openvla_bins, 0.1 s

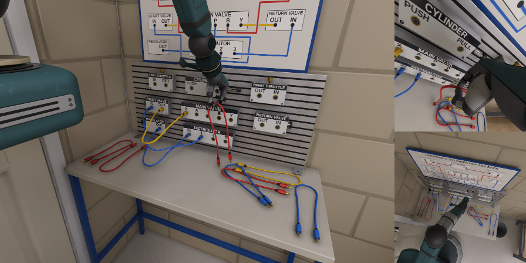R 66 -89 760, -7 92 40, 69 -25 69, 0, tips 18 36 106, 19 52 108, 7 45 63. Camera 466, 2 -92 -39

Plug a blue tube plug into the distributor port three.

128 128 128 128 128 128 0 128 128 128 128 128 128 128 128 128
